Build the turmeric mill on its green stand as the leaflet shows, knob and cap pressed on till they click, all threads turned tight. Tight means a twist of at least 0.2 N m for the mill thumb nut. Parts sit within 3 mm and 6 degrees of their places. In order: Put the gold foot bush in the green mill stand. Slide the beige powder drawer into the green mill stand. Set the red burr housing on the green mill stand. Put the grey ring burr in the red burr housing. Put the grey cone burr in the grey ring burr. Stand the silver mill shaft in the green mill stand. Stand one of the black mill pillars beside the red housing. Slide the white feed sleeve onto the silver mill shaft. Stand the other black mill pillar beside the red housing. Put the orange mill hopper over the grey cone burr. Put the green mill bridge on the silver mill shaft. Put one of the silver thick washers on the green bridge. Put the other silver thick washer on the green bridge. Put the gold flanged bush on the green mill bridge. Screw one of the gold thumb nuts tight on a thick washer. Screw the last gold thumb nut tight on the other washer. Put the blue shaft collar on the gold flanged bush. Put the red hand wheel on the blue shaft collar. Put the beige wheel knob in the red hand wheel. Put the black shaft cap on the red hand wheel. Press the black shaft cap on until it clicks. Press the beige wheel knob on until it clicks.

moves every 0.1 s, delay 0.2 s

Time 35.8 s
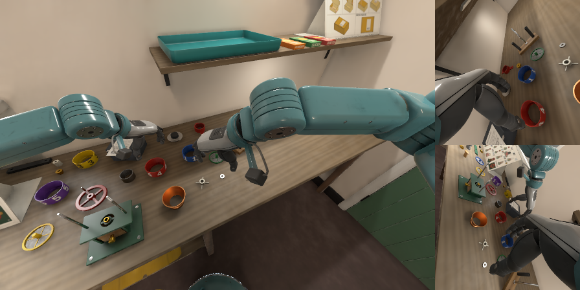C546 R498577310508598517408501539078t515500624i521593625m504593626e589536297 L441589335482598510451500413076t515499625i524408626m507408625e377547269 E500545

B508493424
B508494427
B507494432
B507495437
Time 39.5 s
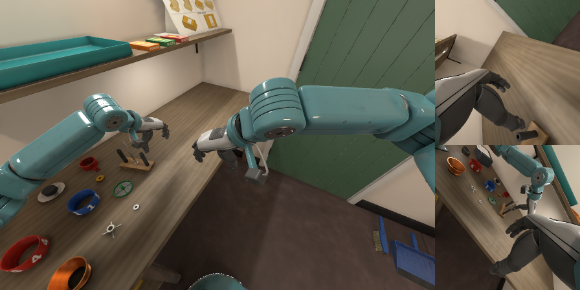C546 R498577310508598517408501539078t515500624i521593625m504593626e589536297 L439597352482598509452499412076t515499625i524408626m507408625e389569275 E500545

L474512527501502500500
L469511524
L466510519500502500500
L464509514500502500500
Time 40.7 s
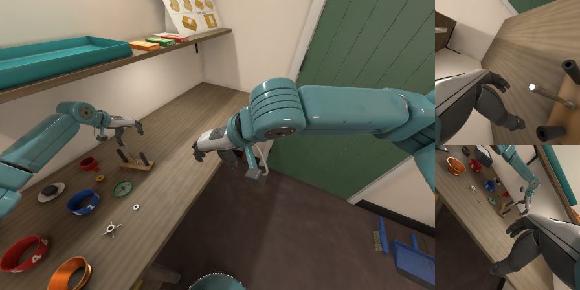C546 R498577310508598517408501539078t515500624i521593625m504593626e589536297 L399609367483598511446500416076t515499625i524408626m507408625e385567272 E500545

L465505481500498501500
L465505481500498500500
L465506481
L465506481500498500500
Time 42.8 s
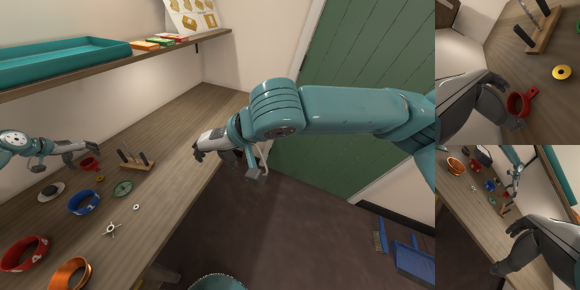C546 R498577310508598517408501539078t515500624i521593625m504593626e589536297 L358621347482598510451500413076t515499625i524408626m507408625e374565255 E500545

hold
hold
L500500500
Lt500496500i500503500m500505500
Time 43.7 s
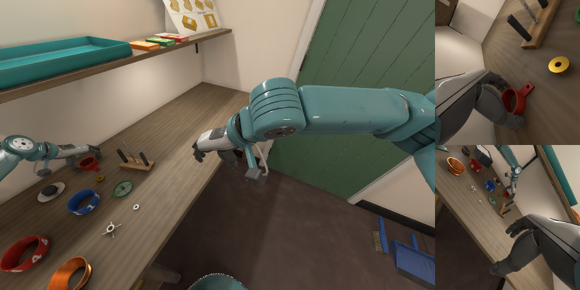C546 R498577310508598517408501539078t515500624i521593625m504593626e589536297 L357626347482598510451500413069t515496625i524410626m507412625e376568257 E500545

Lt500496500i500503500m500505500
Li500503500m500505500
Lt500496500i500503500m500505500
Lt500501500i500503500m499500500
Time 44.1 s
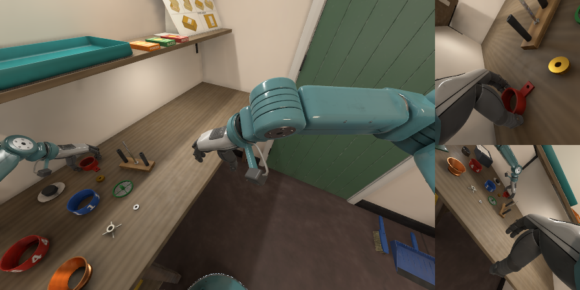C546 R498577310508598517408501539078t515500624i521593625m504593626e589536297 L357626347482598510451500413061t515492625i524413626m507418625e376568257 E500545

Li500504500m500499500
Li500504500
Li500504500
Li500505500
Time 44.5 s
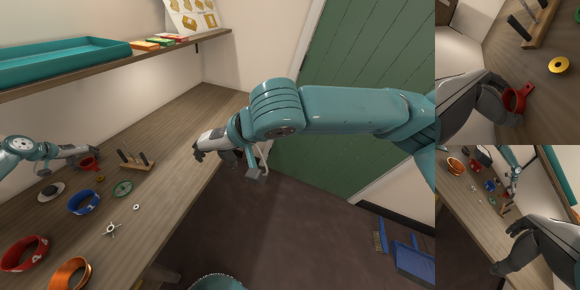C546 R498577310508598517408501539078t515500624i521593625m504593626e589536297 L357626347482598510451500413058t515492625i524418626m506419625e376568257 E500545

Li500505500
Lt500497500i500502500m500502500
Lt501492499i499502499m500504499
Lt501487499i499503499m500505499
Lt501489499i499504499
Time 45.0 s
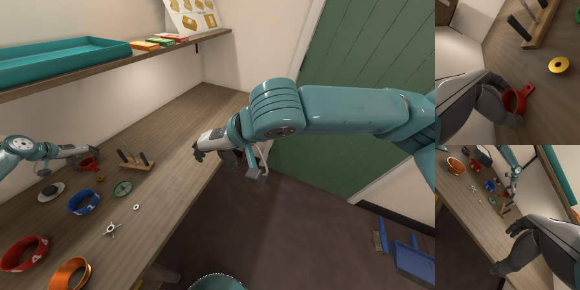C546 R498577310508598517408501539078t515500624i521593625m504593626e589536297 L357626347482598510451500413057t515493625i524422626m506419625e376568257 E500545

Lt500489499i500508499m500506499
hold
hold
Ri500501500
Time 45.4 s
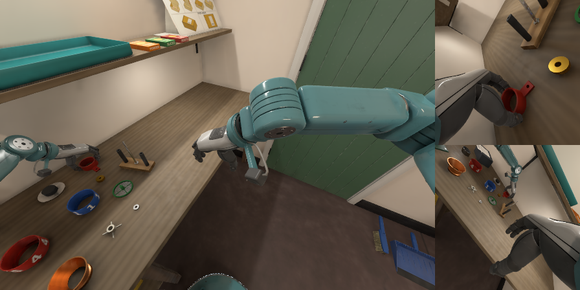C546 R498577310508598517408501539078t515500624i521593625m504593626e589536297 L357626347482598510451500413054t515490624i524421625m506421625e376568257 E500545

Rt500497500i500504500m500502500
Rt500493500i501507500m501507500
Rt500489499i502507500m502511500
Rt500490499i502508499m502511500
Ri502506499
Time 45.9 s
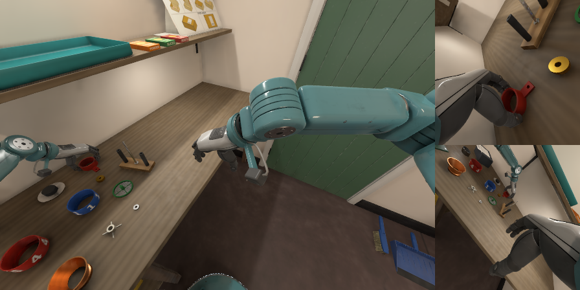C546 R498577310508598517408501539084t515497624i522597625m504595626e589536297 L357626347482598510451500413054t515490624i524422625m507422625e376568257 E500545

Ri501504499
hold
hold
R502504509499505501500t500510501i500495501m500495499 L502490499
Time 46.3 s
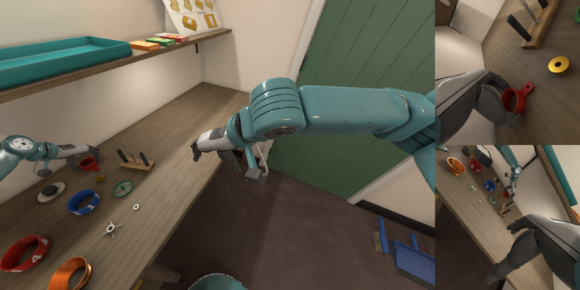C546 R498577310508598517408501539096t515488623i524606624m506606626e589536297 L357626347482598510451500413054t515490624i524422625m507422625e376568257 E500545

R503509518498510501500t500516501i500489501m500489499 L504481498
R505513527496514502500t500516501i500488501m500489500 L508476496
R506515532496516503500t500506500i500488500m500487500 L514477493500499500500
R507516535496518503500t500505500i500496500m500494500 L523478489500498500500
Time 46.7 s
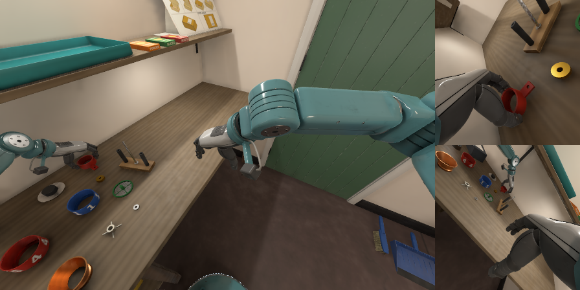C546 R499579314509599514412501547085t515499624i524598626m506599625e589537297 L358621347482598510451500413054t515490624i525422625m507422625e374566255 E500545

R507516535496518504500i500496500m500495500 L531480484500497500500
R507516535497518504500t500505500i500499500m501500500 L539480481500497500500
R507516535497518504500t500508500i500497500m500498500e496508501 L545480479500497499500
R506515533497517504500t500501500i500501500m500499500 L548480478500497499500
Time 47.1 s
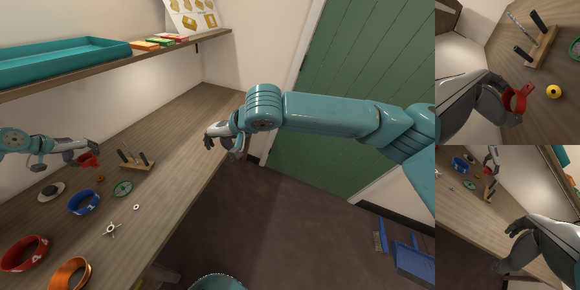C546 R502587330506600505429501570069t515506624i524590626m506590625e589544297 L371611340480598510454500411054t515490624i525422625m507422625e368558244 E500545

R506513529498516504500t500498500i500498500m500498500 L548480478500497499500
R505511522499512503500m500498500 L548480479499497499500
R503508516499509502500 L549480481499497499500
R502504509 L550480484500497499500
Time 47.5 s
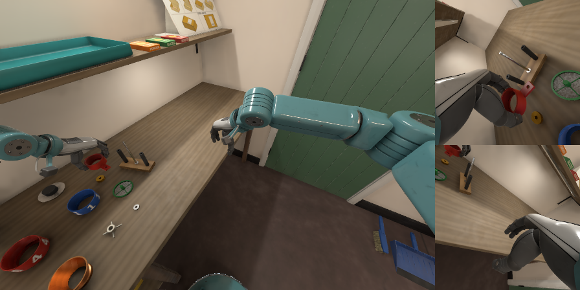C546 R504592341501600500445501583066t515508624i524589626m506589625e587546298 L388604333480598509458500409054t515490624i525422625m507422625e365551239 E500545

R501501503 L550481487500497499500
L550480491500497499500
L551480494500497499500t501488500e513525531
L552480498500497500500e519527541
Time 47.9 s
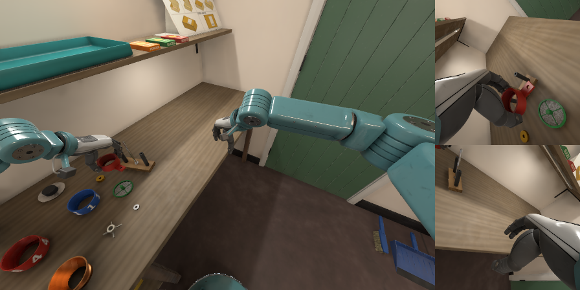C546 R505594345500600500449500586066t515506624i524588625m506587625e586548298 L411595326480598508462500407054t515490624i525422625m507422625e367554243 E500545

L552480500500497500500
L552480503500497500500
L551481506499496500500
L551481508499496500500
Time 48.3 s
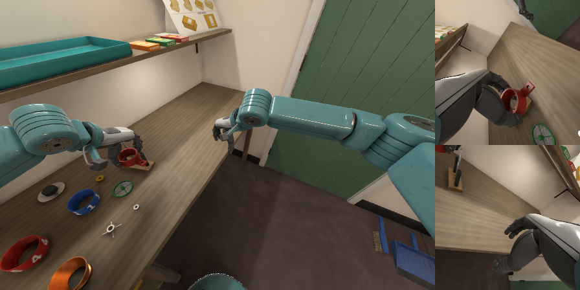C546 R505594344500600500449500586066t515506624i524588626m506587625e586548298 L433587326480598508467501406054t515490624i525422625m507422625e377564262 E500545

L551482509500497500500
L549483509500498500500e539486543
L544484508500498500500e530472536
L537485507500498500500e523468528
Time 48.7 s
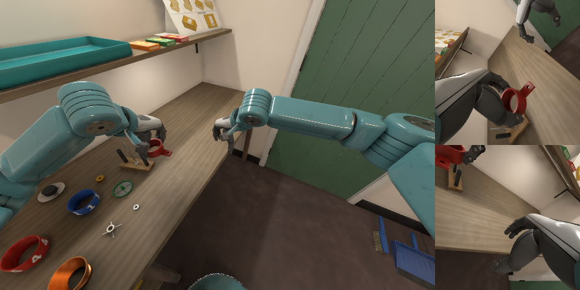C546 R505594344500600500449500586066t515506624i524588626m506587625e586548298 L454579330480598506471500404054t515490625i525422625m507422625e395565283 E500545

L531488506500498499500e520471520
L523491505e514475513
L516494503500499500500e510480509
L509497502e505489505
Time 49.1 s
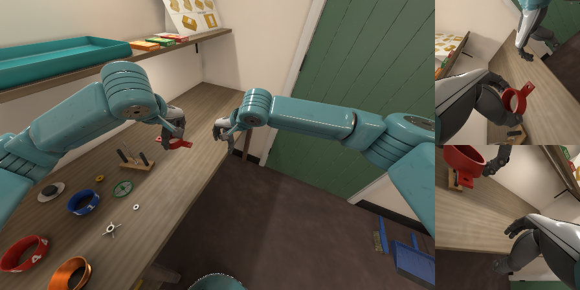C546 R504594344500600500449500586066t515506624i524588626m506587625e586548298 L466574332480598505474500403053t515490625i525422625m507422625e402555291 E500545

hold
hold
hold
hold
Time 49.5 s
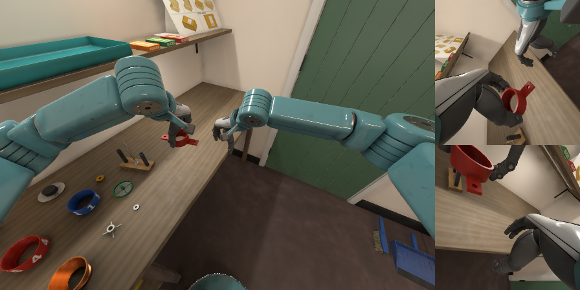C546 R504594344500600500449500586066t515506624i524588625m506587625e586548298 L469573333479598505475500403053t515490625i525422625m507422625e405550293 E500545

hold
B500500504
B499500511
B498501519
B497501527
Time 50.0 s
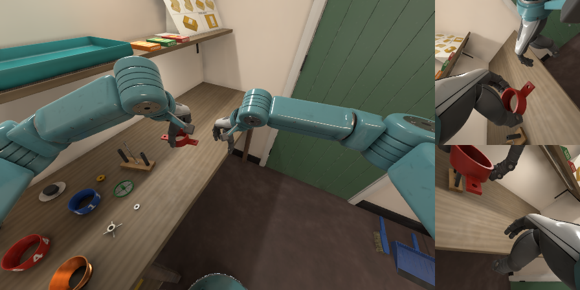C546 R504594344500600500449500586066t515506624i524588626m506587625e586548298 L469573333480598505475500403053t515490625i525422625m507422625e405550294 E500545

B497501535
B497501542
B496501548
B495501555
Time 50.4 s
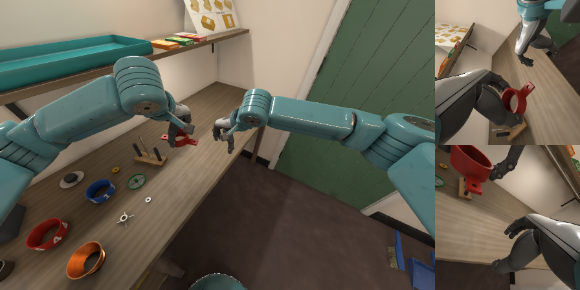C546 R504594344500600500449500586066t515506624i524588626m506587625e587548297 L469573333480598505475500403053t515490625i525422625m507422625e406550295 E500545

B495502561
B495502566
B494502570
B493501574
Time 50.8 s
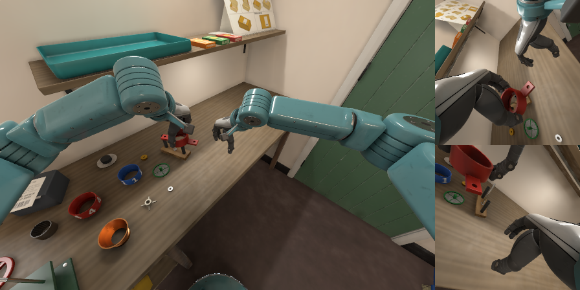C546 R504594345500600500449500586066t515506624i524588626m506587625e588548296 L469573333480598505475500403053t515490625i525422625m507422625e407550296 E500545

B493502577
B493502580
B493502582
B493502583
